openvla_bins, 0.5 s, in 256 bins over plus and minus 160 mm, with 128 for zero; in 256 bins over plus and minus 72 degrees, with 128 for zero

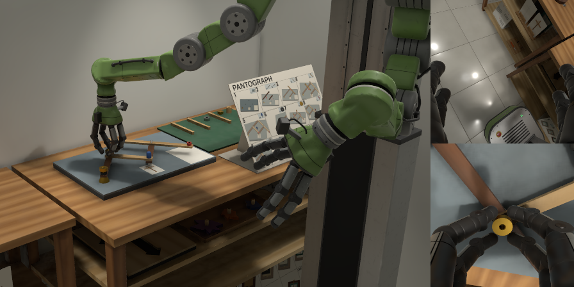R -339 17 1895, -2 93 38, 85 21 -48, 10, tips 19 -12 147, 18 14 147, -18 13 147, -18 -14 146. L 84 80 1086, -69 61 38, -16 -64 75, 126, tips 18 74 147, 18 -74 147, -18 -74 147, -18 74 147. Base. Camera 809, 2 -93 -38

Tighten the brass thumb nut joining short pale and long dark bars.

128 128 128 128 128 128 1 128 134 128 128 122 128 128 122 128 128 134 128 128 128 128 128 128 128 255 128 128 128 128 128 128 128 128 128 128 128 128 128 128 128
